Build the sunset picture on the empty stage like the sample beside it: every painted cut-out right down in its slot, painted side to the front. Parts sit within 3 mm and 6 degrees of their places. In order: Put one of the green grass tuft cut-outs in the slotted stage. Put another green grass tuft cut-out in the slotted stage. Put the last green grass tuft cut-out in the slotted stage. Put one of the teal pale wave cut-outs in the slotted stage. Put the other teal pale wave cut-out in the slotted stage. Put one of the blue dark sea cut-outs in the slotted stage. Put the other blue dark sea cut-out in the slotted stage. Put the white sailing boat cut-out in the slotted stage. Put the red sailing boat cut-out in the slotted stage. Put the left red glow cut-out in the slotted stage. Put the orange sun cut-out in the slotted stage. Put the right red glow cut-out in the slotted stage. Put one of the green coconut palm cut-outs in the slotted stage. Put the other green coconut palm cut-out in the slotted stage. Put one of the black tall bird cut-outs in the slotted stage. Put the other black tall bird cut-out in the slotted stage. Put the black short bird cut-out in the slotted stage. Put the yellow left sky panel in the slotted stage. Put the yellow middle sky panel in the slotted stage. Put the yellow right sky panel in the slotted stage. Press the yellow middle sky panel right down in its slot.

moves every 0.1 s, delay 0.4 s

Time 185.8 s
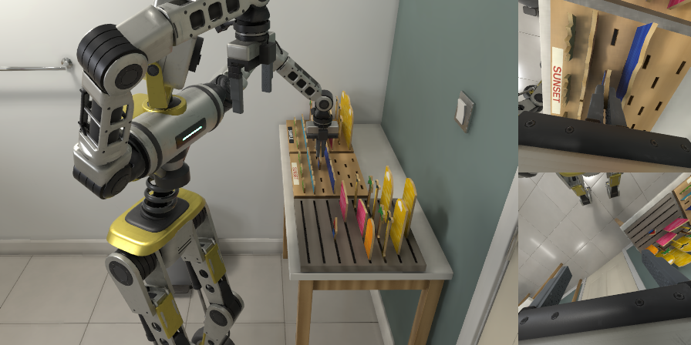C533 R493598466500600500546500589110e441560419 L549715610500600500600500501005e494614610

hold
hold
L500492499
L500483498
L500473494
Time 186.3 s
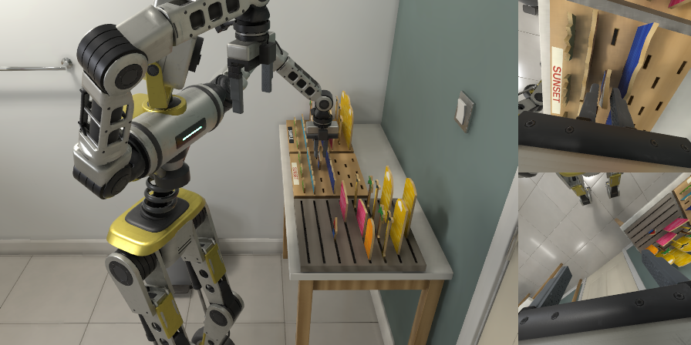C533 R493598466500600500546500589110e441560419 L549715610500600500600500501019e494614610

L500469488
L500475476
L500486463
L500496453
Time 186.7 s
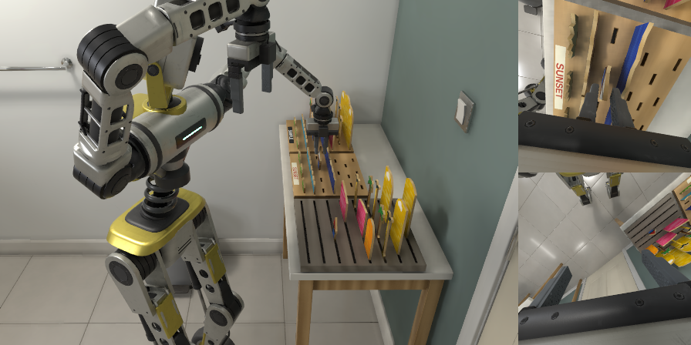C533 R493598466500600500546500589110e441560419 L549710610500600500600500501019e492612611

L500501446
L500503444
L500502443
L500502443500500500500
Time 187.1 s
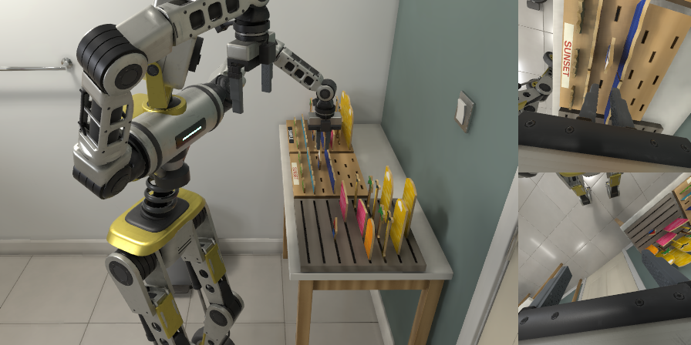C533 R493598466500600500546500589110e441560419 L549701597500600500600500501019e489608611

L500502443
L500502443
L500502443
L500502443
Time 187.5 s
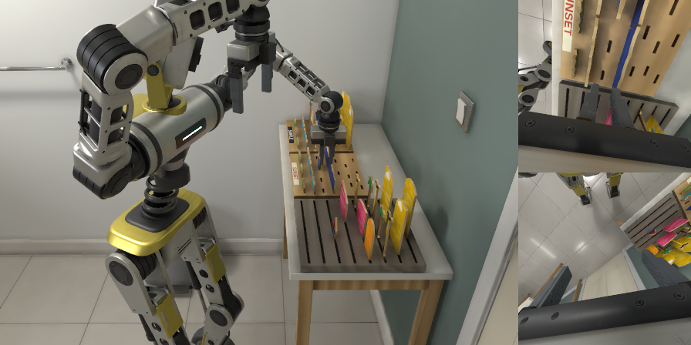C533 R493598466500600500546500589110e441560419 L550702573500600500600500501019e496613610

L500502443
L500503444e530536468
L500503445
L500503449
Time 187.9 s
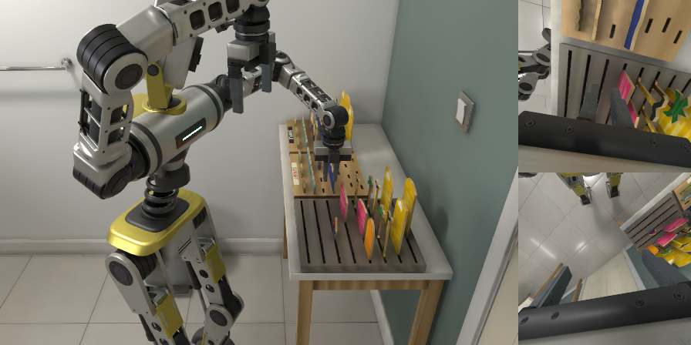C533 R493598466500600500546500589110e441559419 L550703548500600500600500501019e507627605

L499504456
L499508470
L500511484
L500508494
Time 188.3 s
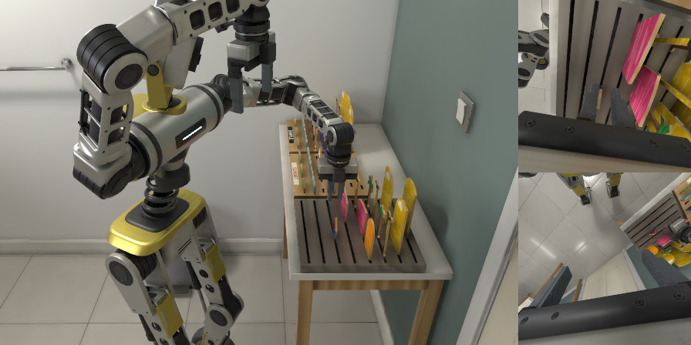C533 R493598466500600500546500589110e441559419 L551704524500600500600500501019e520644592

hold
hold
L500507501
L499514501
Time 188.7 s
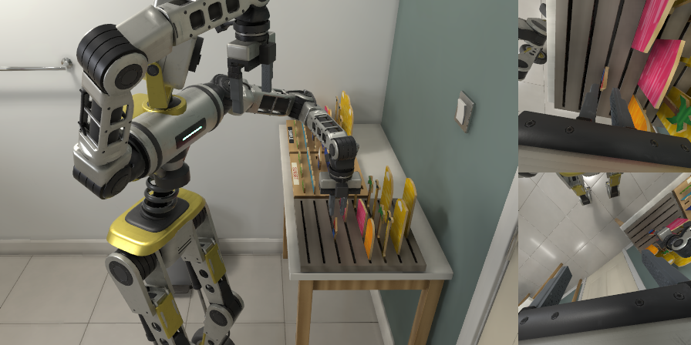C533 R493598466500600500546500589110e441559419 L551707512500600500600500501019e526651581

L499522500
L500526500
L500522500
L500514500
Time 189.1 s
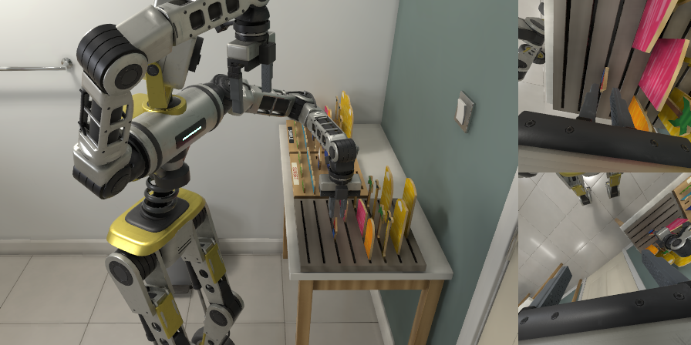C533 R493598466500600500546500589110e441559419 L551710513500600500600500501019e526652580

L500507500
hold
hold
L500499500500500500481
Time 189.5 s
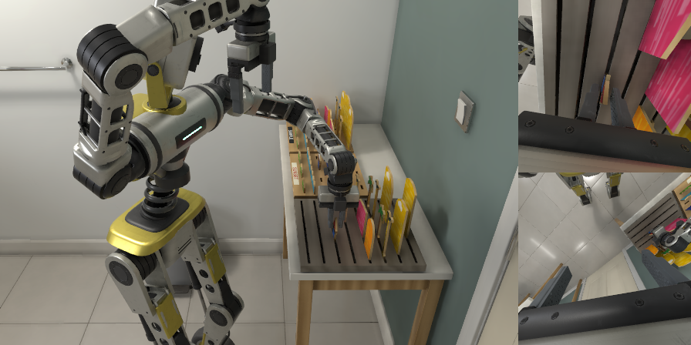C533 R493598466500600500546500589110e441559419 L551719513500600500600500501019e525655579

hold
hold
hold
L500499500
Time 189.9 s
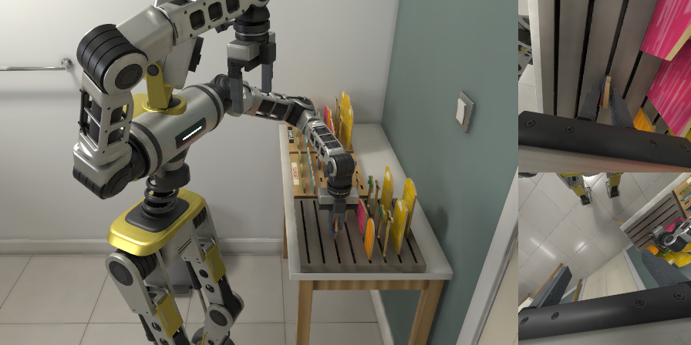C533 R493598466500600500546500589110e441559419 L551720513500600500600500501019e525656579

L500493500
L500486500
L500478501
L500474505
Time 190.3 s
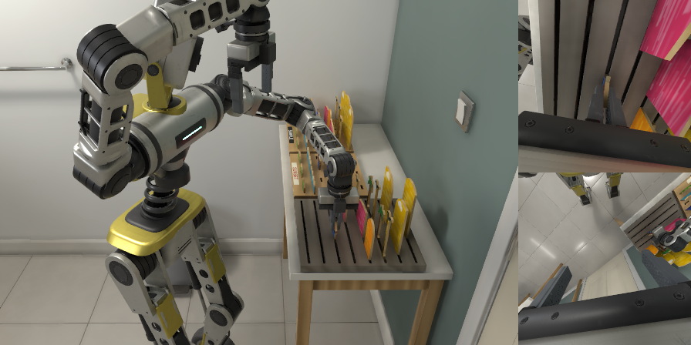C533 R493598466500600500546500589110e441559419 L551720513500600500600500501006e525656579

L500479516
L500487529
L500495542
L500499551
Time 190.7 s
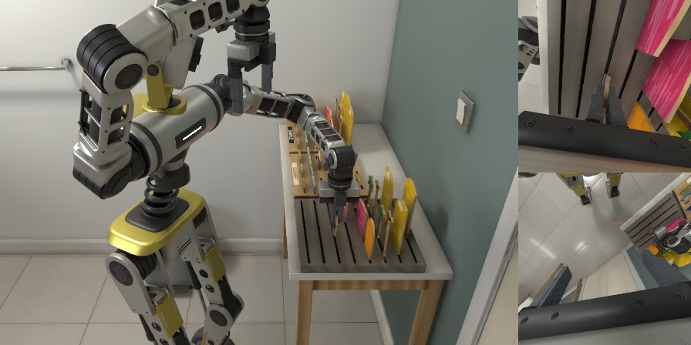C533 R493598466500600500546500589110e441559419 L551713513500600500600500501006e525654580

L500501556
L500501556
L500502556
L500502556
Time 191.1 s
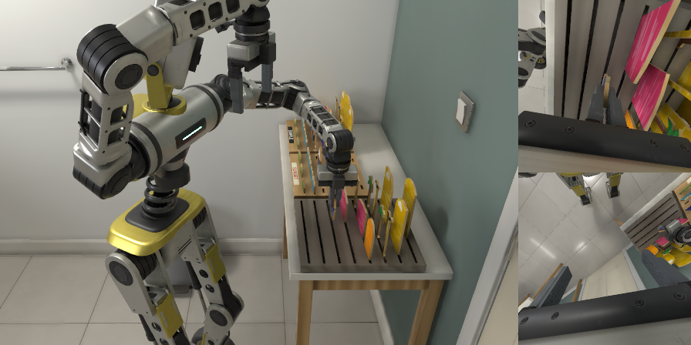C533 R493598466500600500546500589110e441559419 L551708527500600500600500501006e521647590

L500502557
L500502557
L500502556e480475508
L500503553
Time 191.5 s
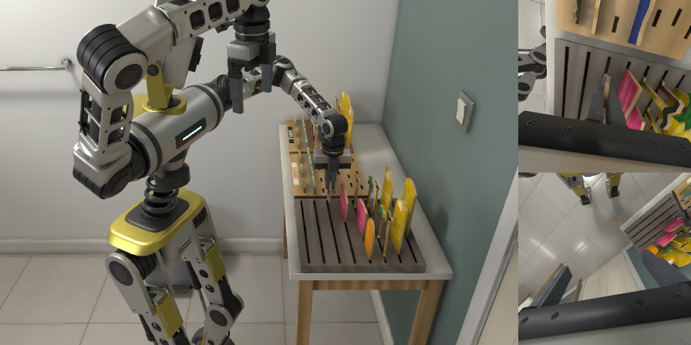C533 R493598466500600500546500589110e441559419 L550709552500600500600500501006e509631604

L501506545
L500510535
L500511522
L500510511
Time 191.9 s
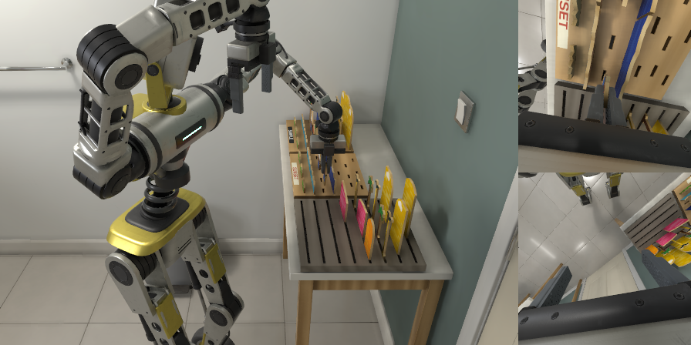C533 R493598466500600500546500589110e441560419 L549710576500600500600500501006e499617609

L499507504
hold
hold
hold
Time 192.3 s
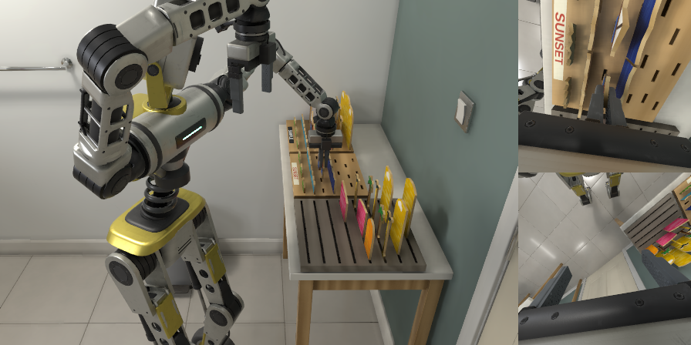C533 R493598466500600500546500589110e441560419 L549714589500600500600500501006e496613609

L500501499
L500502499
L500503499
L500505500
L500506500
L500506500
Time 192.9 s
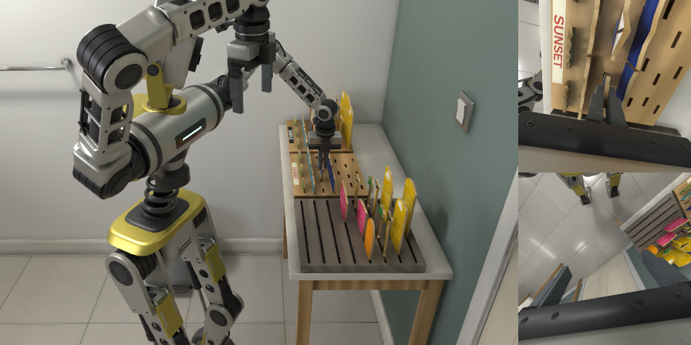C533 R493598466500600500546500589110e441559419 L549715590500600500600500501006e497614609

L500506500
L500506500
L500506500
L500504500
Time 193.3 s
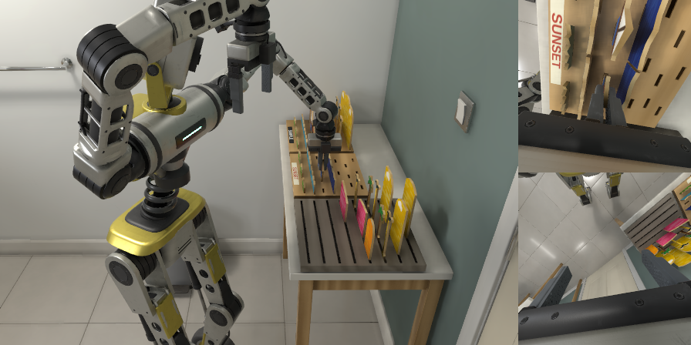C533 R493598466500600500546500589110e441559419 L549717590500600500600500501006e498615609

L500502500
L500501500500500500513
hold
hold
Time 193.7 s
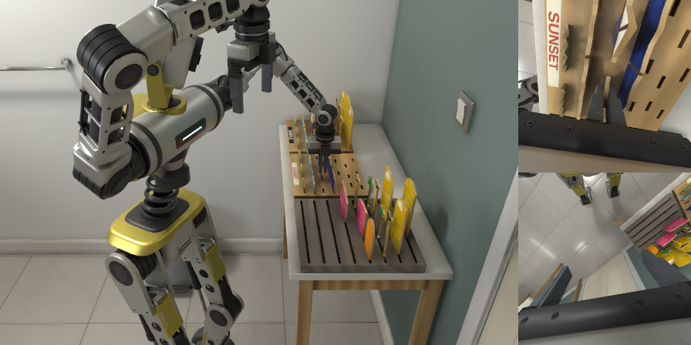C533 R493598466500600500546500589110e441559419 L549720590500600500600500501006e499617609

hold
hold
hold
L500492500
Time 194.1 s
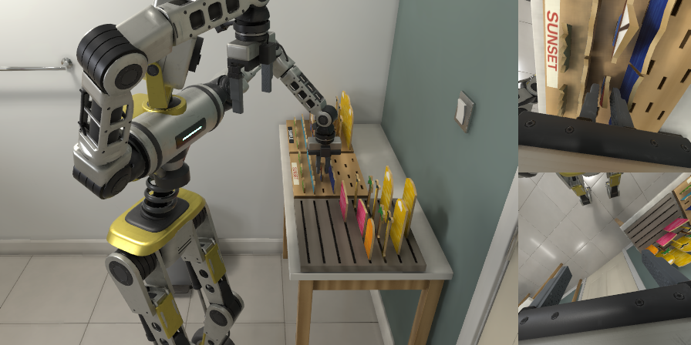C533 R493598466500600500546500589110e441559419 L549720590500600500600500501019e499617609

L500483499
L501471497
L503464493
L507467480
L511476465
L515483454
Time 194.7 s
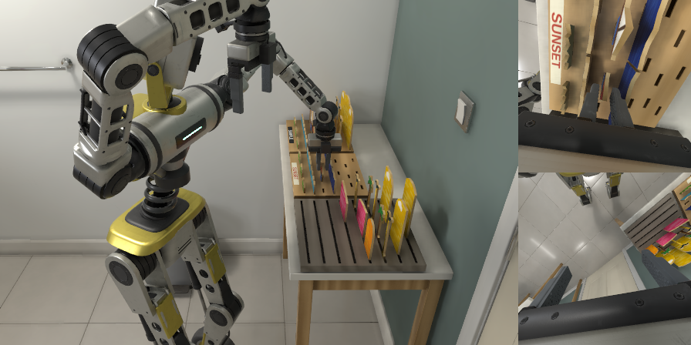C533 R493598466500600500546500589110e441559419 L549715589500600500600500501019e498615609

L517486449
L517488447
L518488447
L518489447
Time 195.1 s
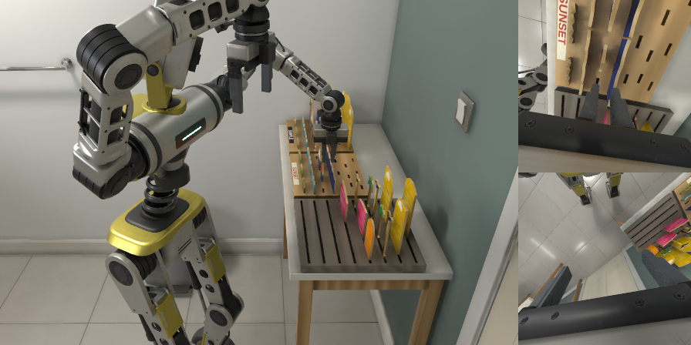C533 R493598466500600500546500589110e441559419 L553702579500600500600500501019e496613609

L517491447
L517498447
L517505448
L515511452
